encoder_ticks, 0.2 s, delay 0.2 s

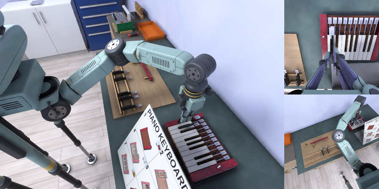R joints -20 112 84 79 69 100 -62, 744 -211 124, -1 0 -100, 0 -100 0, 8. Torso joints 590. Base. Camera 497 -503 641, 16 66 -73, 96 -28 -4
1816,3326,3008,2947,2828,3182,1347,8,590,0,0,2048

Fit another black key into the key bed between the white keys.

1855,3308,3033,2925,2850,3158,1342,0,590,0,0,2048
